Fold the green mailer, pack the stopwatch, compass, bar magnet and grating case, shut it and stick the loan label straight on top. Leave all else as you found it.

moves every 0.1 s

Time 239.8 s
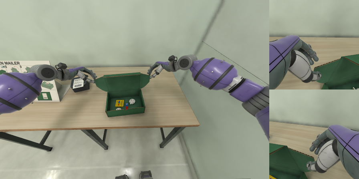C546 R525591373436577491486500599025t515526624i523566626m506566626r490540566e603557291 L438591361563577510514501401025t515473624i524433625m507434625r490460566e389557260

R489506497501500500500t500503500i500495500m500494500 L511506500t500496500i500504500m500505500
Rt500504500i500495500m500494500 Lt500496500i500504500m500505500
R500501500t500504500i500495500m500494500 Lt500496500i500504500m500505500
Rt500504500i500494500m500494500 L500501500t500496500i500504500m500506500
Rt500504501i500494500m500494500 Lt500495500i500505500m500506500
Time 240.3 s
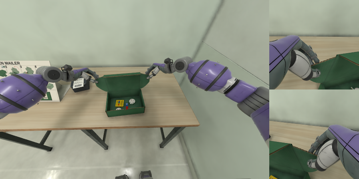C546 R522593373436577492486499599011t515531624i523558626m506557626r490540566e602558292 L441593361563577510514501401011t515467624i524439625m507442626r490460566e390558261

Rt500504501i500494500m500494500 Lt500495500i500505500m500506500
Rt500505500i500494500 L500500500t500495500i500505500m500505500
R500501499500503500500t500507499 L501501500500496500500t500495500i500505500e498496499
R500501498499510500500t500507499m500499499 L501501498499489500500t500500499i500505500m500501499
R500501497499516500500t500506498i499495498m500496498 L501500497499484499500t500497499i500503500m500502499
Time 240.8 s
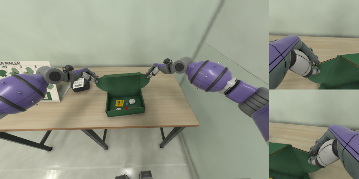C546 R522593373436577496493500600000t515537625i524552626m507552626r490540566e603558291 L441593361562577514521501402001t515463625i524446626m507447626r490460566e389557260

R499501496500518500500t502516494i497490496m499490495r500500498 L502501496500483499500t501487496i499504498m499508496r500500499
R499500496500518500500t503526488i496486493m498484491r500500497 L502500497501482500500t503476491i497508496m498513494r500500497
R499500496500518500500t504530485i496485493m498483490e499507497 L502500497500482500500t505468485i497512494m498518490
R499500497501518500500r500500497 L502500497500482500500t505470485r500500497
R499500496501518500500t505529486r500500497 L501501496500482500500m500519489r500500497
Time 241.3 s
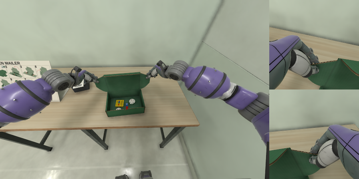C546 R522593372438577518526499596000t513539624i521549625m506552626r490540563e603562289 L442593360555577534552501415000t514460624i524449624m505446626r490460563e389562258

R500501495500518500500 L502500495500482499500
R500501494500518500500m499482489r500500497 L502501494501482499500t506471486m499520488r500500497
R499501492500518500500 L503501493501482500500
R498502490501518501500 L504501491501482500500i496510495r500499497e511512507
R497502488501518501500t508529487r500501498 L506501490501482500500e512512508
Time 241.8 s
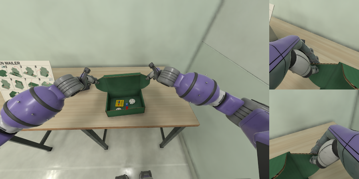C546 R522593368447575539557498582000t512539624i520549625m506553626r490540559e597569290 L442593357540575552577502437000t513460624i524450624m506445627r490459558e394569259

R495502486501517500500 L508501488501483500500e514514509
R493502485501515500500m498480488r500501498 L510502487501486499500t508472486i498509495m498522486r500499499e515514508
R492502483502512501500 L512503487502488499500e515514507
R492502486502508501500 L512502489501491499500
R494502492500504501500m498480488r500502499 L508501494500496500500i498511495m498522487r500499499
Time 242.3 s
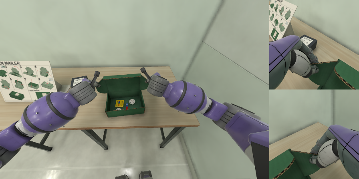C546 R521593361457573553575497566000t513539624i520549625m506552626r490542556e589577290 L446593351527573563591503458000t513459624i522449624m507446626r490458557e401576262

hold
R498501500
R498501500
R495502497500500500500t506524490i500488495m498485491 L505501498500500499500t506477490i499509496m499517490
R489503491501501500500t505520492i501490496m499486492 L512503494502498499500t506481492i500507497m499516491
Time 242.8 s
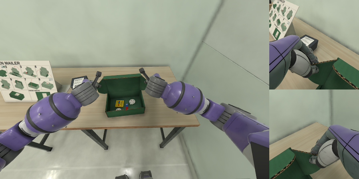C546 R520593360459573554578497563000t514538624i521550625m507551626r490544555e587578291 L447593350525573563592503460000t514459624i522448624m506446626r490457556e402577263

R484504486503502500500t504517494i501491497m498488493e487508501 L519504490503497500500t505484494i500505498m499514493
R481506485504502501500t503516494i499492497m498489494e485509501 L522505490504498500500t504486495m499513494
R481507486505501501500t501515494i498493497m502494496 L522507492505498500500t502487495i498506498m500511494
R483510486507501501500t498515494m503500500 L519510491507499501500t500486495i498506498m501507496
R486513484510499501500t496515495m502502501 L516513488510501501500t498486495m500506497
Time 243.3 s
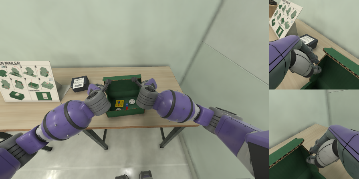C546 R513596353461567564581492558000t520536625i525553626m505546623r490544555e581583290 L456596345520567572594508466000t520462625i524444626m507450625r490457556e409583263

R490516483512497501500t494515495m500501501 L511516486512502502500t495486495m499506497
R494519483513495501500t493514495m500498499 L508519485513504502500t494487495m499506497
R496522484513494501500t492514495i498491497 L506521486513505502500e493505479
R498524486513493500500m500498499 L504523487513506503500t493488496i499508497e492503480
R498525488513492499500 L502524488513508504500m499506497e492503481
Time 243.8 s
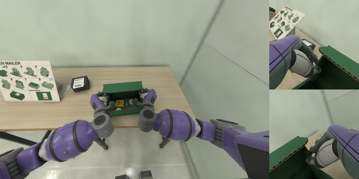C546 R513603346458547577580479556000t520535625i525554627m506546623r490544555e585588281 L458603338519548586592522468001t519462625i523442626m506449625r490457556e407588253

R499525489513491498500t492514495 L502525489512509504500e493503482
R499524491513491498500 L502523491512509505500t494488496e496502486
R499525492513491497500i498492497m500499500 L502523493512509506500e499502489
R499527493513491496500 L502525494512508506500e502504493
R498523495510492497500 L503522495509507505500
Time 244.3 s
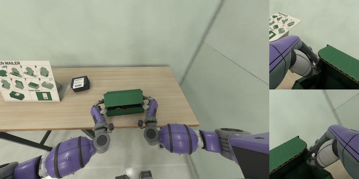C546 R515614341450527583573461556001t518534625i525554627m506546623r490544555e589590274 L457614333525527593585539466003t517463625i523440626m506448626r490457556e406589246

R496514498504495498500 L504513498504506503500t494488495m500506497
R495506500500497498500 L505505500
hold
hold
R495502500498497498500t496509498i499495499m500500499 L505500501t497493498i500506498m500503498
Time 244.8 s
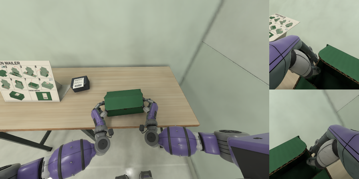C546 R515616340449522583572458556002t518533625i526554627m506546624r490544555e588591273 L457617332527523594584543465004t517463625i523440626m507448626r490457556e406590245

R495501500t500501500i500499500m500500499 L505499500t500499500i500501500m500501500
R496500500497497498500t500499500i500501500m500501500 L505498500498503501500t500501500i500499500m500499500
R497499500t499498500i499500500m500502501 L504498500497502501500t499502500i500499500m500499500
R498498500498499498500t498498499i499500500m500503501 L502497500i500499499m500498499
R498498499498499498500t499498499i499502500m500503500 L501497499t499502500i500499500m500497500
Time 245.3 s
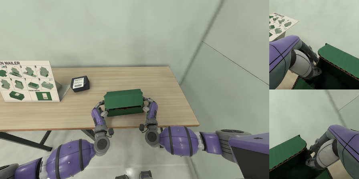C546 R514615339448525581570459558008t519530626i526557628m506548624r490544555e589590273 L458615331528526592583542463010t518465625i523435627m507446626r490457556e406589245

R500495491498499498500t498494499i499506498m500513501r500498503e505495501 L501493492498501500500t498507499i500495499m500489500r500501503
R501490483498499499500t497490499i499510496m500518501r500499505 L503489483t498509499i500493498m500487499r500501505
R502487479498499499500t497494500i499514496r500499505 L503488478498500500500t498507499m500490499r500501505
R502489479498500499500t498499500i498514496m500508501r500499506 L503489479498500500500t499503500r500501506
R502493488t499504500i499505500r500499505 L502492488i500501499r500501505
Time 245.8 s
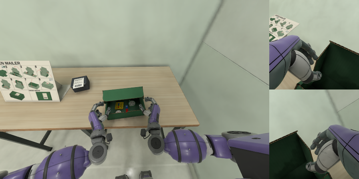C546 R515610331447529580569460560032t515522625i524572624m506566625r490542561e593588271 L459610324529529591583540461029t515474624i523427625m507433625r490459562e402588241

Ri500496502r500499504 Lr500501504
Rt500503500i501493502r500499502 Li500503500
hold
R503500498499499499500t500497500i500501500m500505500 L499500499499501501500t500505500i500498501m499495501
R517497495493497489500t500491500i500508500m500510500 L493498493494506505500t500510500i500490500m499490500
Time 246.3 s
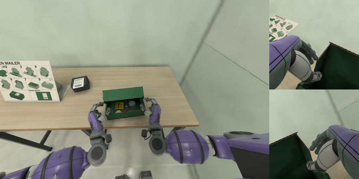C546 R517610330447532579567459562030t515524625i524570625m506569625r490540566e594588270 L459609322530531590582541459033t515476625i524427625m506430625r490460566e402587240

R532494494487494479500t500486500i500514500m500515500 L486496487489511508500t500515500i500483500m500485500
R538492498485493475500t500485500i500515500m500515500e543452500 L484494485487512510500t500515500m500486500
R538492504484493473500e537448502 L483493487486513511500i500494500
R534494514484493473500e529452502 L485491494487513511500
R532494522484493473500i500501500e522456503 L486488499486513511500
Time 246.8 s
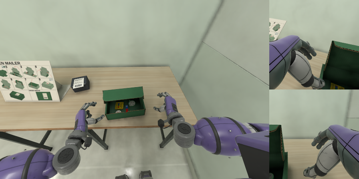C546 R535608331462570560539453579063t515508625i524586625m506586625r490540566e614564271 L452607316540555573563542435064t515493625i524413625m506414626r490460566e385567234

R532494526483493473500 L487486504486513511500m500499500
R530494528484493474500 L488484508487513510500
R527495529485491474500 L488482512486513510500
R521495529486489476500 L489480515486513511500
R508495527488485481500 L491480515487512511500
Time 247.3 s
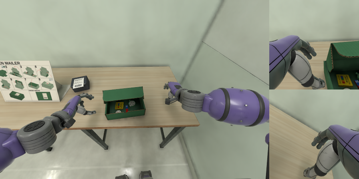C546 R551605345496594533505467594063t515507625i524586625m506586625r490540566e618549274 L445599319540579545537531412065t515493625i524413625m506413625r490460566e378547232

R494495526491480485500 L493481514487512510500
R481494526494475490500 L497482512489511509500
R471494526495471494500 L502483509491511509500
R466494526496469495500e484494527 L508483506493510508500
R465494525496469496500 L514484502495509507500
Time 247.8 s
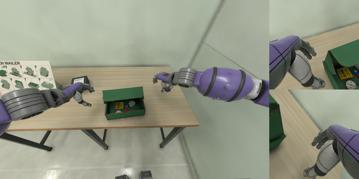C546 R538602360501598521449483585063t515507625i524586625m506586625r490540566e612546285 L446588324532593520511517402065t515493625i524413625m506413625r490460566e377541238

R464493526496468496500 L521486498498508507500
R465494526496469496500 L526488495501507506500e505501521
R464497524496468496500 L530489496502507505500e507502525
R464500521496468496500 L531491499502506504500e509505529
R463507516496469496500 L531494501502506504500
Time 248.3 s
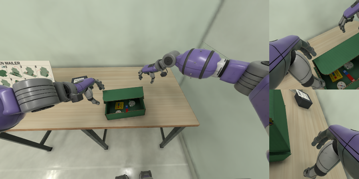C546 R521600372499599514412493548063t515507625i524586625m506586625r490540566e594542304 L459583323525595518498519402065t515493625i524413625m506413625r490460566e381543251

R462513513497469497500 L532495503503506505500
R463518508497472497500 L532496505503506505500
R462523503497475497500 L534497505502507505500
R465527499498482498500 L532497506502507504500
R467531495499488498500 L532497506503506504500e523502532
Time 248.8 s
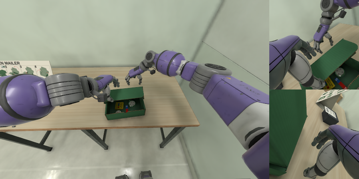C546 R498613375499600506400499499063t515507625i524586625m506586625r490540566e565551315 L478581326518596520483523404065t515493625i524413625m506413625r490460566e391547270

R468533492 L533498506503506505500
R472532490 L531498505502506505500
R482521493 L520499503
hold
hold
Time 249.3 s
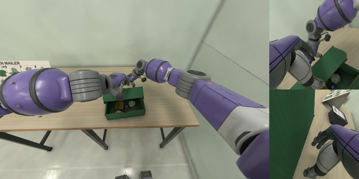C546 R488623371500600507400500497063t515507625i524586625m506586625r490540566e554557314 L488580328514597521475524406065t515493625i524413625m506413625r490460566e401547282

hold
hold
hold
R501502495 L503503512500501500500
R502503490 L506506524
R502504489 L508507528
